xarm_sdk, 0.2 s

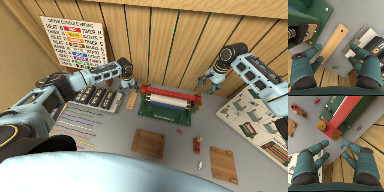R 563 -228 1068, 0 0 -100, 77 64 0, 33, tips 19 -25 131, 19 25 131, -19 24 131, -19 -24 131. L 519 218 944, -1 0 -100, -57 82 0, 67, tips 19 42 131, 19 -42 131, -19 -42 131, -19 42 131. Base. Camera 121 17 1549, 53 13 -84, 24 -97 0
right.set_servo_cartesian([563.3, -227.9, 1068.4, 180.0, -0.1, 129.5])
right.set_gripper_position(253)
right.move_thumb(18.6, -24.8, 131.0)
right.move_index(18.6, 24.7, 131.4)
right.move_middle(-18.6, 24.1, 130.9)
right.move_ring(-18.6, -24.4, 130.8)
left.set_servo_cartesian([519.2, 217.5, 944.4, 179.8, -0.5, -145.4])
left.set_gripper_position(510)
left.move_thumb(18.5, 41.5, 131.1)
left.move_index(18.6, -41.7, 131.2)
left.move_middle(-18.6, -41.9, 130.9)
left.move_ring(-18.6, 41.8, 131.1)
base.move(0.0, 0.0, 0.0)

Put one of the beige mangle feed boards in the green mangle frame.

right.set_servo_cartesian([563.2, -227.8, 1068.3, 180.0, -0.1, 129.5])
right.set_gripper_position(254)
right.move_thumb(18.6, -24.7, 131.1)
right.move_index(18.6, 24.7, 131.5)
right.move_middle(-18.6, 24.3, 130.7)
right.move_ring(-18.6, -24.6, 130.5)
left.set_servo_cartesian([518.3, 217.1, 894.8, 179.9, -0.1, -167.9])
left.set_gripper_position(514)
left.move_thumb(18.5, 41.7, 131.2)
left.move_middle(-18.6, -42.2, 130.9)
left.move_ring(-18.6, 42.1, 131.1)
base.move(-0.1, 0.0, 0.0)
